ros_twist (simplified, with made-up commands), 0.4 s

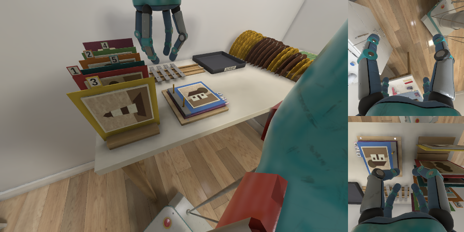R 355 -239 154, -1 -1 -100, 92 40 -1, 39, tips 0 -26 123, 26 0 123, 0 26 123, -26 0 123. L 344 467 346, 0 1 -100, 0 -100 -1, 126, tips 0 73 123, 73 0 123, 0 -73 123, -73 0 123. Base. Head -45 46. Camera 133 -57 247, 49 -49 -72, -71 -71 0

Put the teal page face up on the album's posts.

right_twist: {linear: {x: 0.130, y: 0.163, z: 0.102}, angular: {x: 0.01, y: -0.05, z: -0.03}}
right_gripper: {position: 0.039}
right_thumb: {thumb_x: 0.000, thumb_y: 0.000, thumb_z: 0.000}
right_index: {index_x: 0.000, index_y: 0.000, index_z: 0.000}
right_middle: {middle_x: 0.000, middle_y: 0.000, middle_z: 0.000}
right_ring: {ring_x: 0.000, ring_y: 0.000, ring_z: 0.000}
left_twist: {linear: {x: 0.000, y: 0.000, z: 0.000}, angular: {x: 0.00, y: 0.00, z: 0.00}}
left_gripper: {position: 0.126}
left_thumb: {thumb_x: 0.000, thumb_y: 0.000, thumb_z: 0.000}
left_index: {index_x: 0.000, index_y: 0.000, index_z: 0.000}
left_middle: {middle_x: 0.000, middle_y: 0.000, middle_z: 0.000}
left_ring: {ring_x: 0.000, ring_y: 0.000, ring_z: 0.000}
cmd_vel: {linear: {x: 0.000, y: 0.000}, angular: {z: 0.000}}
head: {pan: 0.00, tilt: 0.00}
